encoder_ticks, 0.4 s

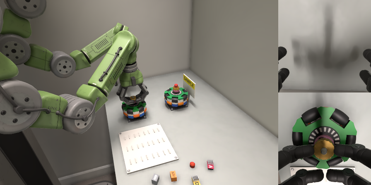R joints -44 3 33 83 105 165 147, 384 95 87, 0 0 -100, 100 3 0, 23, tips 19 -20 131, 18 19 131, -18 9 127, -18 -9 127. L joints 24 -34 75 67 127 138 104, 397 337 75, 0 0 -100, -100 0 0, 113, tips 18 65 147, 18 -65 147, -18 -65 147, -18 65 146. Torso joints 724. Base. Camera 293 -544 513, 15 85 -51, 97 -24 -10
1547,2078,2419,2992,3238,3926,3717,23,19,-20,131,18,19,131,-18,9,127,-18,-9,127,2319,1661,2897,2815,3498,3622,3227,113,18,65,147,18,-65,147,-18,-65,147,-18,65,146,724,0,0,2048

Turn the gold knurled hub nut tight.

1553,2068,2478,2922,3326,3830,3343,30,19,-24,130,18,22,130,-18,14,127,-18,-14,127,2319,1661,2897,2815,3498,3622,3227,114,18,65,147,18,-64,147,-18,-64,147,-18,66,146,724,0,0,2048
